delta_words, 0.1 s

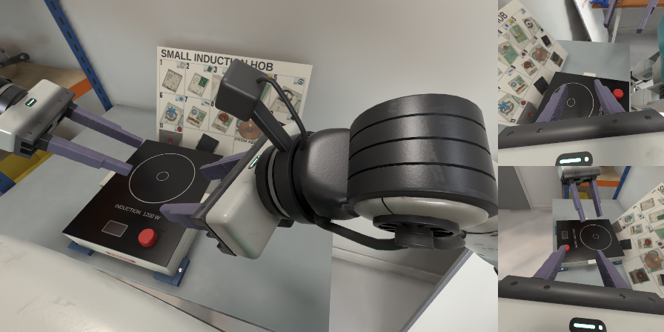R -81 257 184, -66 64 39, 52 0 86, 70. L -229 301 302, 76 64 4, 5 0 -100, 62. Base. Head 22 48. Camera 497, 0 74 67, 100 0 0

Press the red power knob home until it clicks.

done
